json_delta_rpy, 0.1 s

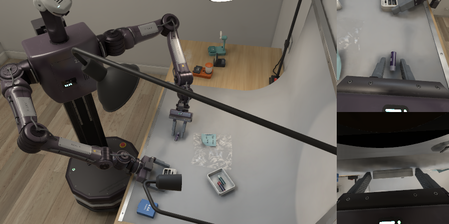R 605 154 14, 58 66 -47, -75 66 0, 110. L 433 338 15, 46 -54 -71, -76 -65 0, 36. Camera 1202 -149 1131, -60 34 -72, 53 84 -4

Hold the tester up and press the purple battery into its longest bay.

{"right": {"position": {"x": 0.0, "y": 0.4, "z": -0.2}, "rotation": {"roll": 0.0, "pitch": 0.0, "yaw": 0.5}, "grip": 0.64}, "left": {"grip": 0.00}}
